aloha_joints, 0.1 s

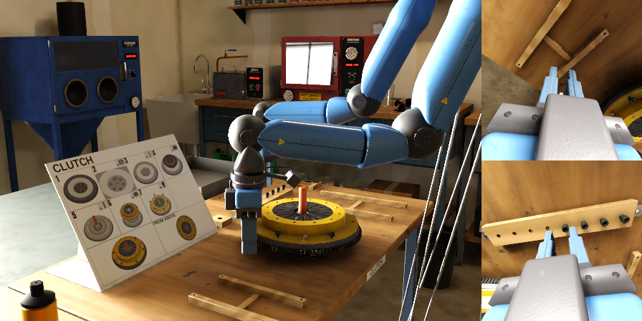R joints 27 18 68 0 -87 4, 490 -426 890, 0 1 -100, -52 -85 -1, 26. L joints 2 16 82 0 -97 -2, 532 232 944, 0 0 -100, 0 -100 0, 17. Torso joints 839. Base. Camera 516 1194 1343, 3 -97 -23, -100 -3 -1
[0.040, 0.271, 1.426, 0.003, -1.698, -0.036, 0.18, 0.476, 0.314, 1.195, 0.006, -1.516, 0.069, 0.27, 0.839, 0.000, 0.000, 0.000]

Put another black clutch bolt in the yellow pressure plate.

[0.041, 0.271, 1.427, 0.004, -1.698, -0.038, 0.18, 0.482, 0.326, 1.139, 0.000, -1.467, 0.061, 0.27, 0.839, 0.000, 0.000, 0.000]
